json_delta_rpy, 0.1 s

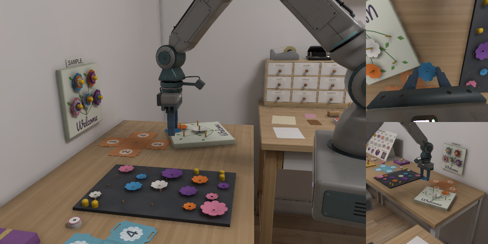R 582 -29 879, 1 0 -100, -24 97 0, 45. Base. Camera 199 814 1175, 37 -89 -28, -93 -38 -2

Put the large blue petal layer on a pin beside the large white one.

{"arm": {"position": {"x": 0.8, "y": -23.0, "z": -2.2}, "rotation": {"roll": 0.1, "pitch": 0.0, "yaw": -1.4}}}
